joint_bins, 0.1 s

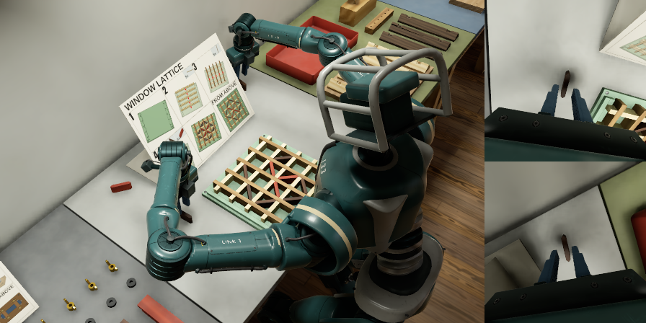R joints 102 26 -115 38 -71 79 23, 659 -322 59, 13 -3 -99, -23 -97 0, 26. L joints 111 52 -108 108 -78 85 56, 440 235 58, 0 0 -100, 5 -100 0, 26. Torso joints 249. Base. Camera -211 802 1161, 41 -53 -74, -80 -60 -1

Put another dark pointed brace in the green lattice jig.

128 128 128 128 128 128 128 60 127 128 127 128 127 127 128 60 128 128 128 128
